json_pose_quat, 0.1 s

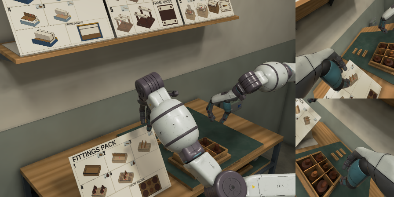R 686 210 221, 4 0 -100, 94 34 4, 26, tips 21 35 153, 30 81 155, 5 82 154. L 733 629 322, -1 0 -100, -87 50 1, 32, tips 22 -32 154, 30 -84 155, 6 -84 154. Base. Camera -192 1451 1026, 68 -60 -43, -65 -76 3
{"right": {"position": [0.686, 0.210, 0.221], "rotation": [0.015, 0.574, 0.819, 0.013], "gripper": 0.026, "thumb": [0.021, 0.035, 0.153], "index": [0.030, 0.081, 0.155], "middle": [0.005, 0.082, 0.154]}, "left": {"position": [0.733, 0.629, 0.322], "rotation": [0.002, 0.501, -0.866, -0.002], "gripper": 0.032, "thumb": [0.022, -0.032, 0.154], "index": [0.030, -0.084, 0.155], "middle": [0.006, -0.084, 0.154]}, "base": [0.000, 0.000, 0.000]}

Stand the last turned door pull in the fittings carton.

{"done": true}
